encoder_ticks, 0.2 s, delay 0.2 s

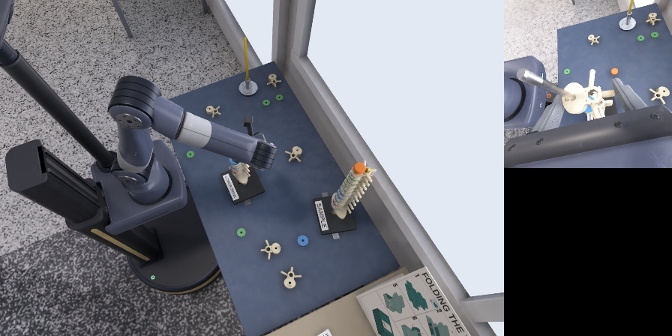R joints 31 26 93 32 91 -136, 397 -62 340, -8 67 -74, 99 12 0, 77. Torso joints 535. Base. Camera 253 -581 1287, 14 40 -91, 92 -39 -3
2399,2341,3103,2414,3078,504,77,535,0,0,2048

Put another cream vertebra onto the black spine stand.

2400,2416,3147,2417,2974,440,68,535,0,0,2048
